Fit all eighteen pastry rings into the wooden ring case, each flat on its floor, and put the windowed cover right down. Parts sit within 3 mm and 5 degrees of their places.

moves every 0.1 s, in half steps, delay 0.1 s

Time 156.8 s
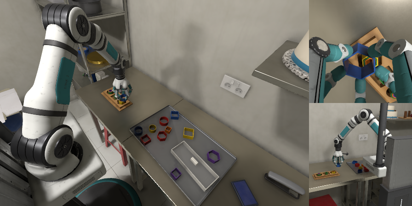C544 R445669447500600499431501572045t500469646i529490646m518524646r482525646l471490646e432540374

R472554534
R490544513
R498524499
R500506497
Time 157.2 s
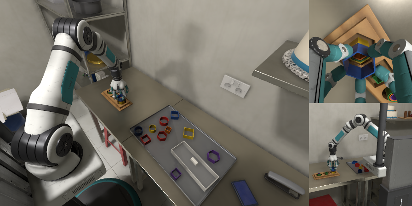C544 R440680454500600499430501572045t500469646i529490646m518524646r482525646l471490646e431547380

hold
hold
hold
R502500497i495501498m495496498r505497498
hold
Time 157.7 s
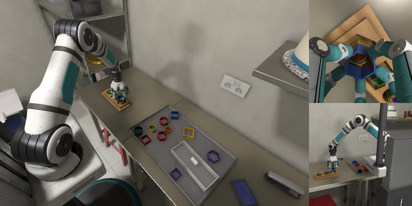C544 R440681454500600500430500572045t500469646i529490646m518524646r482525646l471490646e431547380

R500502497
R500504497
R500506497
R500506497
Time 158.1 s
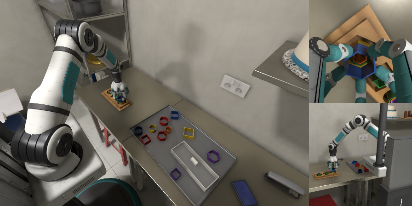C544 R440682454500600500430500572046t500469646i529490646m518525646r482525646l471491646e431548381

R500506497
R498508499
R498508499i495502498m495495498r504495498l506502498
R500508497
